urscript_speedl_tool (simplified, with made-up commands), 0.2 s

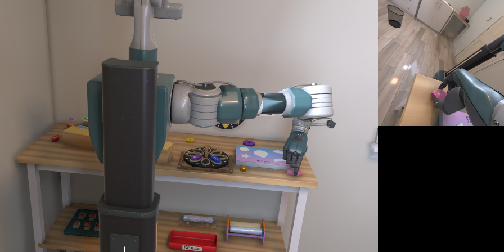R 425 618 1272, 0 100 0, -40 0 -92, 12, tips 15 28 124, 15 65 125, 7 44 67, -10 40 59, -21 39 54. Base. Camera 639, 2 34 94, 100 -5 0

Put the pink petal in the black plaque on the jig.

speedl(in_tool([-0.032, -0.005, -0.095, 0.02, -0.04, -0.26]), a=5)
rq_move(255)
set_thumb([0.000, 0.000, 0.000])
set_index([0.000, 0.000, 0.000])
set_middle([0.000, 0.000, 0.000])
set_ring([0.000, 0.000, 0.000])
set_little([0.000, 0.000, 0.000])
set_base([0.000, 0.000, 0.00])
